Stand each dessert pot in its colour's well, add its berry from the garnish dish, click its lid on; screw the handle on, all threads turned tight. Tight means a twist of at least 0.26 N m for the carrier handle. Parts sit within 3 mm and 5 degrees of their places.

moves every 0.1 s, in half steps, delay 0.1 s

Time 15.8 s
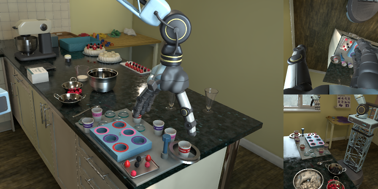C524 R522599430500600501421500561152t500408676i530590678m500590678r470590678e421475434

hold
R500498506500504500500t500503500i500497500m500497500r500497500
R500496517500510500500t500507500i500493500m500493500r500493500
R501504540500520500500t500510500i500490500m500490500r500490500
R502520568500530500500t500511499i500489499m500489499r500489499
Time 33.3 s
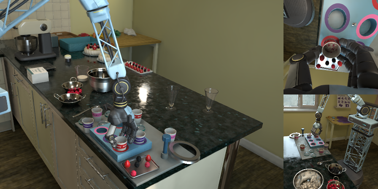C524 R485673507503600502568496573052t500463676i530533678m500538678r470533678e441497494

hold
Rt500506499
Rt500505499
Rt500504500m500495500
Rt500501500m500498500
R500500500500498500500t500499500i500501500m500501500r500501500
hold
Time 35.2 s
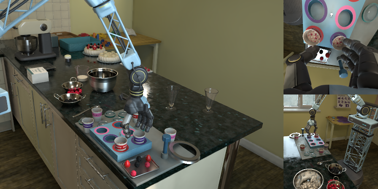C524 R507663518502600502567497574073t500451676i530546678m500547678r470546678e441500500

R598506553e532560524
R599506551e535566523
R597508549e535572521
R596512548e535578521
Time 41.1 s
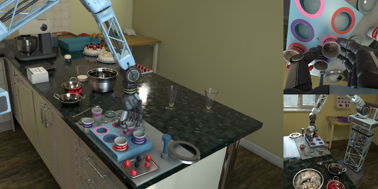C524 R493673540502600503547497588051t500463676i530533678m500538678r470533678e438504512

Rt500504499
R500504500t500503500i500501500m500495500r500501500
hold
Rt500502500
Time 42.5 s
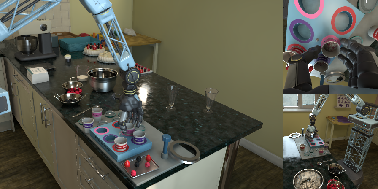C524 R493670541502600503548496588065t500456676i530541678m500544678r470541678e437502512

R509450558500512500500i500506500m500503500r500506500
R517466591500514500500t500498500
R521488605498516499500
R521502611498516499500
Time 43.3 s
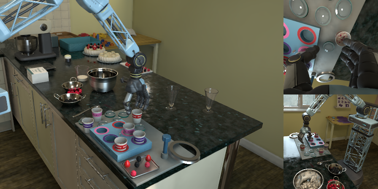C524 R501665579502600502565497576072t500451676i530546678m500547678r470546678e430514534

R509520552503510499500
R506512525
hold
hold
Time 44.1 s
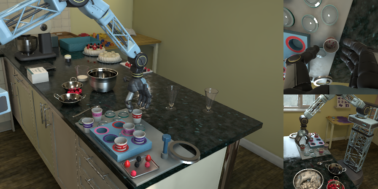C524 R502668586503600503568496573072t500451676i530546678m500547678r470546678e430520538

R503534499
R504534499e504526512
R503528499e502522511
R500522500e502516507
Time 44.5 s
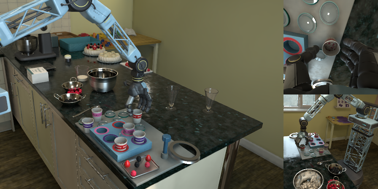C524 R503675586503600502568496573072t500451676i530546678m500547678r470546678e431525540

Re501508504
hold
hold
hold
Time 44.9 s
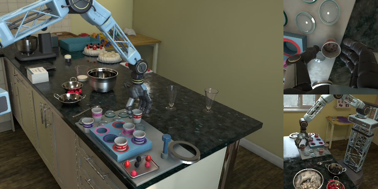C524 R503677586503600503568496573072t500451676i530546678m500547678r470546678e431526540

Rt500502500i500498500m500498500r500498500
Rt500505500i500495500m500495500r500495500
R500500500t500509500i500492500m500491500r500492500
Rt500510500i500490500m500489500r500490500
Rt500503500i500499500m500499500r500499500
Ri500500501m500499500r500500501
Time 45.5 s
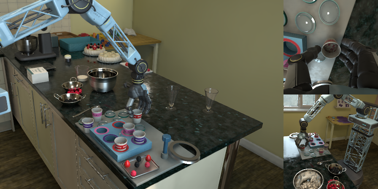C524 R503677586503600503568496573056t500459676i530538678m500538678r470538678e431526540

Rt500502500i500498500r500498500
Ri500499500m500498500r500499500
Rt500505499i500497499m500497499r500497499
Rt500502500i500498500m500497500r500498500
Rt500502500i500499500m500499500r500499500
Rt500504499i500498500m500498500r500498500
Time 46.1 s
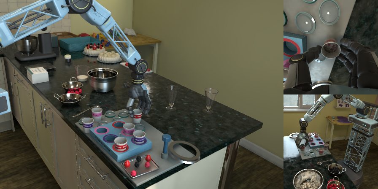C524 R503677586503600503568496573053t500461676i530536678m500538678r470536678e431526540

R499496497t500506499m500497500
R497482497t500506499i500497500m500496499r500497500
R493464491m500495499
R475448468m500494499
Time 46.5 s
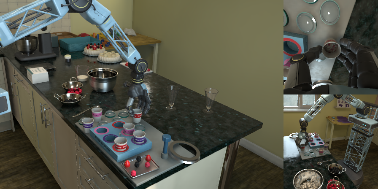C524 R502673585503600503568496573052t500463675i530534678m500538678r470534678e430523539

R454444444t500505499i500498500m500493499r500498500
R441452425m500494499
R435466418t500503500i500499500m500495499r500499500
R434480416t500502500
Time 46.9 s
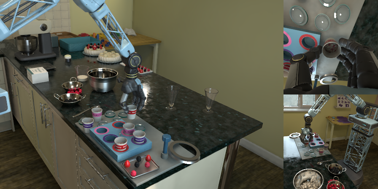C524 R491664572504600503568495573051t500464675i530533678m500538678r470533678e425506532

R435488420t500501500i500501500m500496499r500501500
R448498435
R466506458t500501500i500502500r500502500
R484508480m500497500
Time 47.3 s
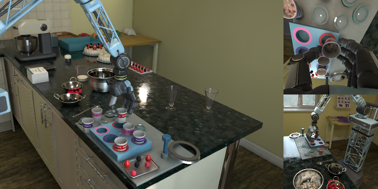C524 R481663559504600503568495573052t500463676i530533678m500538678r470533678e423497526

hold
Rt500503499i500499500m500495499r500499500
Rt500504499
R500502500t500505499
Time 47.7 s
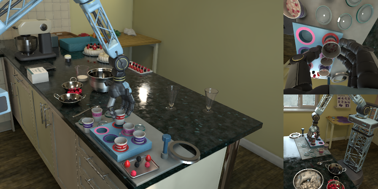C524 R480664558503600503568496573052t500463676i530534678m500538678r470534678e423497526

R500510500t500504499
R497518501
R497528501t500503500m500496500
R500534500t500502500i500501500r500501500
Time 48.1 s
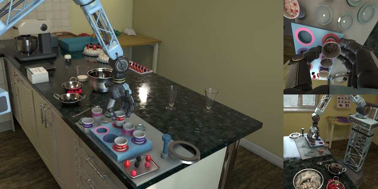C524 R480667558503600502568496573052t500463676i530533678m500538678r470533678e424499527

R501532498
R500526500m500496499
R500520500t500501499m500497499
R500516500
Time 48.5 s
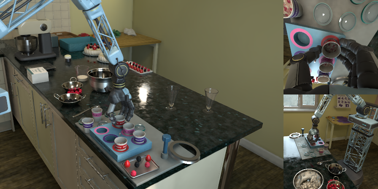C524 R480673558503600502568496573052t500462676i530534678m500538678r470534678e427504528

hold
R500502500t500504500i500499500m500496500r500499500
Rt500507500i500498500m500495500r500498500
Rt500507499m500495499
Rt500504499i500499500m500496499r500499500
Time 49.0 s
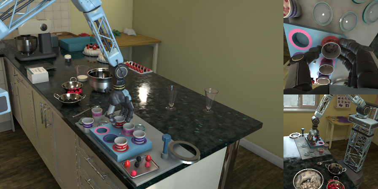C524 R480674558503600502568496573051t500464676i530532678m500538678r470532678e427504528

R500500500500498500500t500500499i500501500m500498500r500501500
Rt500498500m500499500
Rt500498500i500502500m500501500r500502500
Rt500498500i500502500r500502500
Rt500498500i500503500m500501500r500503500
R500496500t500496500i500504500m500503500r500504500
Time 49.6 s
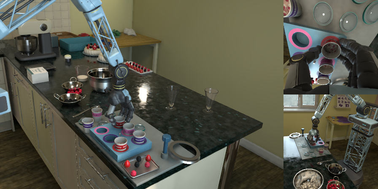C524 R480674558503600502568496574055t500461676i530535678m500539678r470535678e427504528

R500482500t500493500i500508500m500506500r500508500
R497464503t500490500i500511500m500509500r500511500
R480450516t500492500m500507500
R457448532m500503499
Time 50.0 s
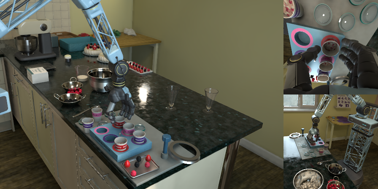C524 R479668559503600503568496574070t500453676i530545678m500546678r470545678e424500527

R435464552
R421484562
R414502565
R415506568
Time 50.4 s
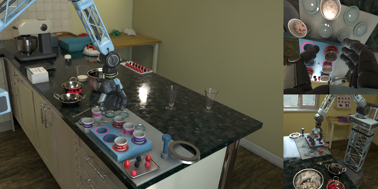C524 R464663571503600503568496573072t500451676i530546678m500547678r470546678e412495534

R418512567
R422516560500502500500
R440520545
R460518530
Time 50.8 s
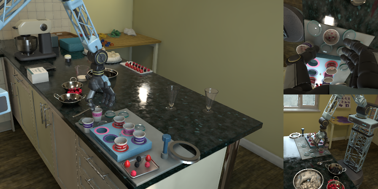C524 R448666583503600502568496573072t500451676i530546678m500547678r470546678e402497543

R482512515
hold
hold
hold
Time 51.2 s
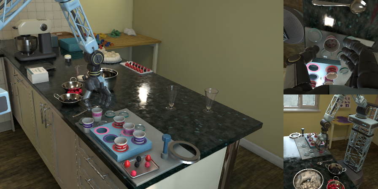C524 R446668585503600502568496573072t500451676i530546678m500547678r470546678e401498545

hold
R501512503
R501524503
R501532503
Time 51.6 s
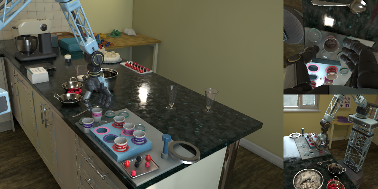C524 R446670585503600502568496573072t500451676i530546678m500547678r470546678e402500546

R501532503
R501526503
R500520500
R500512500
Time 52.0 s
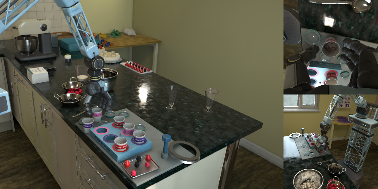C524 R446676586503600502568496573072t500451676i530546678m500547678r470546678e404504548

hold
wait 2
Rt500504500i500497500m500497500r500497500
Rt500507500i500493500m500493500r500493500
Rt500510500i500490500m500490500r500490500
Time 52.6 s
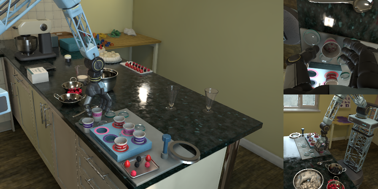C524 R446676586503600502568496573070t500452676i530546678m500546678r470545678e404504548

Rt500501500i500499500m500499500r500499500
Rt500505499i500498500m500498500r500498500
Rt500502500i500498500m500499500r500498500
Rt500505500i500495500m500496500r500495500
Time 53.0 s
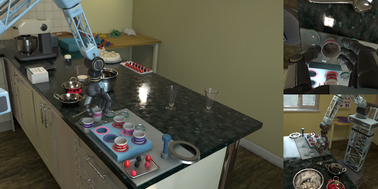C524 R446676586503600502568496573058t500459675i530540678m500540678r470540678e404504548

Ri500495500m500496500r500495500
Rt500500501i500500501m500500501r500500501
Rt500502500i500499500m500499500r500499500
Rt500505499m500498500
Rt500507499i500497499m500496499r500497499
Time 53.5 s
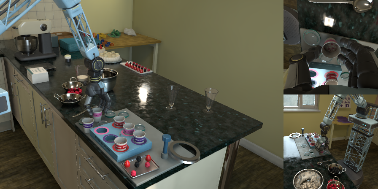C524 R446676586503600502568496573054t500461676i530536678m500539678r470536678e404504548

R501488498i500497499r500497499
R501470496m500495499
R506446483i500498500m500494499r500498500
R512426460t500504499i500498500m500493499r500498500
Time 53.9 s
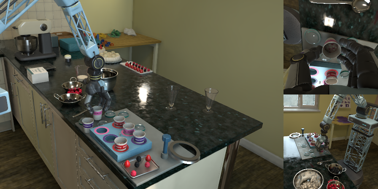C524 R447671584503600502568496573052t500464676i530534677m500539678r470534677e403500546

R521426433
R527442410m500494499
R532464397t500503499
R534480391t500502500i500501501m500495500r500501501
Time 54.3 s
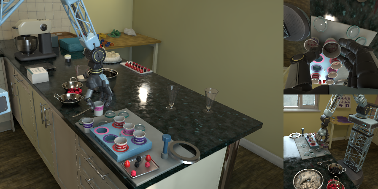C524 R452659568504600503568495573052t500464675i530532677m500539678r470532677e405488532

R534496391t500501500m500496500
R533510393
R526522412t500501500
R517528438i500501500r500501500
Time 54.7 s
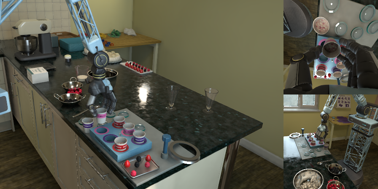C524 R458660547503600503568496573052t500463676i530534678m500539679r470534678e414485520

R509524467t500501500
R505512487
hold
R500500500
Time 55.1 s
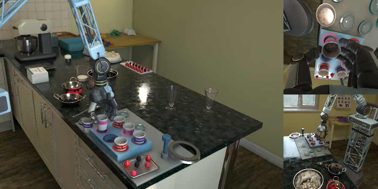C524 R459663542503600503568496573053t500462676i530534678m500538679r470534678e418487518

Rm500497500
R498506499t500501500
R499514497
R498524495m500497499
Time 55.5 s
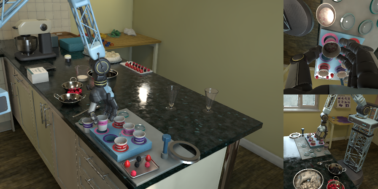C524 R459665542503600502568496573053t500462676i530534678m500538679r470534678e419488519

R499532497
R500532500
R499530502
R499522502
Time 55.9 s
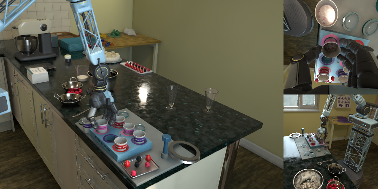C524 R459671542503600502568496573053t500462676i530534678m500538678r470534678e423493521

R498518499
R500512500
hold
hold
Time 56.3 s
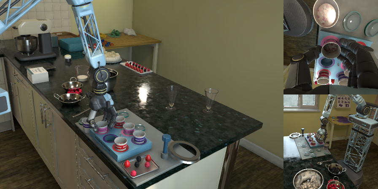C524 R459674542503600502568496573052t500462676i530534678m500538678r470534678e424495522

hold
R500500500500498500500t500501500m500499500
Rt500499500m500499500
Ri500501500m500501500r500501500
Rt500499500
Rt500499500i500502500m500502500r500502500
R501496498t500498500i500502500m500502500r500502500
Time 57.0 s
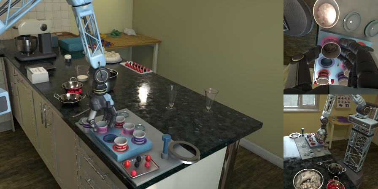C524 R459674542503600502568496573054t500461676i530535678m500539678r470535678e424495522

R501480498t500495500i500506500m500505500r500506500
R495462502500498500500t500492500i500509500m500508500r500509500
R473454518500494500500t500491500i500510500m500509500r500510500
R446460534499490502500m500506500
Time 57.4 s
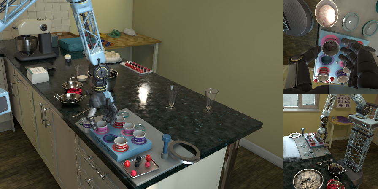C524 R457668543503600503566496575068t500455676i530543678m500546678r470543678e420490520

R423478550500488500500m500502500
R416498553500486500500m500499500
R431514541500488500500m500499500
R454520529499492502500
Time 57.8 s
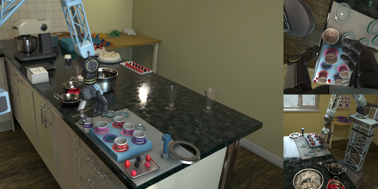C524 R442666553503600503559496580073t500451676i530547678m500547678r470547678e410488527

R478514514
hold
hold
hold
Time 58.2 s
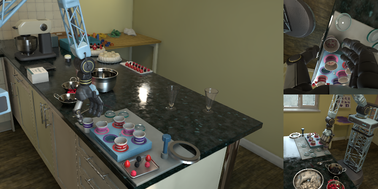C524 R439668554502600503558496581073t500451676i530547678m500547678r470547678e409489529

R502512501
R501524503
R499532502
R499532502
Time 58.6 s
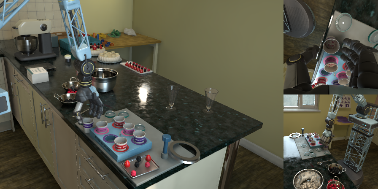C524 R439672555502600503558497581073t500451676i530547678m500547678r470547678e412492531

R499528502
R500520500
R500510500
hold
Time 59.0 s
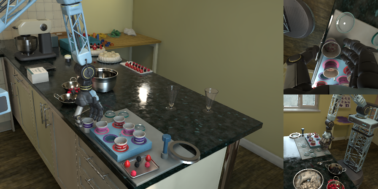C524 R439676555502600503558497581073t500451676i530547678m500547678r470547678e414496533

hold
Rt500502500i500498500m500498500r500498500
Rt500505500i500495500m500495500r500495500
Rt500509500i500491500m500491500r500491500
Rt500511500i500490500m500489500r500490500
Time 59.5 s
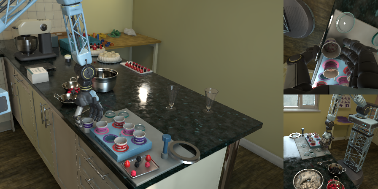C524 R439676555502600503558497581065t500454676i530543678m500543678r470543678e414496533

Rt500503499i500498499m500498499r500498499
Rt500501500i500499500m500499500r500499500
Rt500503500i500497500r500497500
Rt500504499i500498500m500498500r500498500
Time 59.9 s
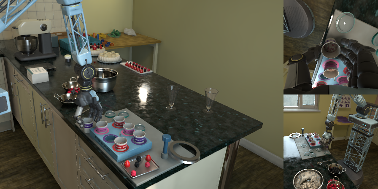C524 R439676555502600503558496581057t500459676i530538678m500539678r470538678e414496533

Rt500506499i500497500m500496500r500497500
Rt500501500m500497500
Rt500501500m500499500
Rt500504499i500498499m500498499r500498499
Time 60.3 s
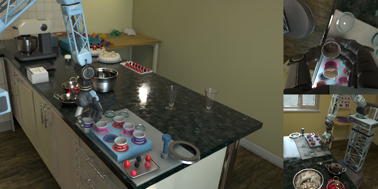C524 R439676555502600503558496581053t500461676i530535678m500538678r470535678e414496533

R500498500t500506498i500498499m500497499r500498499
R500480500t500506499
R501458498i500498500m500496499r500498500
R506428494
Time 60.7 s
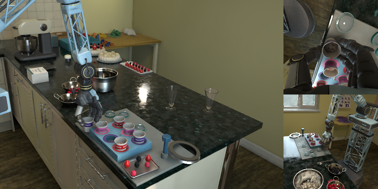C524 R439673555502600503558496581052t500464675i530534677m500539678r470534677e412492531

R513408486m500494499
R536408470i500499500r500499500e466434446
R556424449m500495499e487450440
R573450436t500503500m500495500e516470436
